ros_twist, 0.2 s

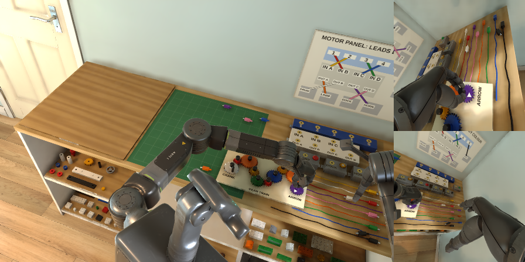R 565 -217 324, 0 0 -100, 100 0 0, 96, tips 15 -12 123, 21 106 124, 4 106 125, -13 107 122, -28 104 102. L 644 -33 56, 0 0 -100, -87 49 0, 11, tips 15 -33 124, 24 -58 125, 6 -60 125, -10 -43 56, -22 -42 51. Base. Camera -156 -222 1058, 51 47 -72, 71 -71 4

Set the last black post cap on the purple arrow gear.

right_twist: {linear: {x: 0.000, y: 0.000, z: 0.000}, angular: {x: 0.00, y: 0.00, z: 0.00}}
right_gripper: {position: 0.096}
right_thumb: {thumb_x: 0.000, thumb_y: 0.000, thumb_z: 0.000}
right_index: {index_x: 0.000, index_y: 0.000, index_z: 0.000}
right_middle: {middle_x: 0.000, middle_y: 0.000, middle_z: 0.000}
right_ring: {ring_x: 0.000, ring_y: 0.000, ring_z: 0.000}
right_little: {little_x: 0.000, little_y: 0.000, little_z: 0.000}
left_twist: {linear: {x: 0.000, y: 0.001, z: -0.019}, angular: {x: 0.00, y: 0.00, z: 0.00}}
left_gripper: {position: 0.000}
left_thumb: {thumb_x: 0.000, thumb_y: 0.000, thumb_z: 0.000}
left_index: {index_x: 0.000, index_y: 0.000, index_z: 0.000}
left_middle: {middle_x: 0.000, middle_y: 0.000, middle_z: 0.000}
left_ring: {ring_x: 0.000, ring_y: 0.000, ring_z: 0.000}
left_little: {little_x: 0.000, little_y: 0.000, little_z: 0.000}
cmd_vel: {linear: {x: 0.000, y: 0.000}, angular: {z: 0.00}}
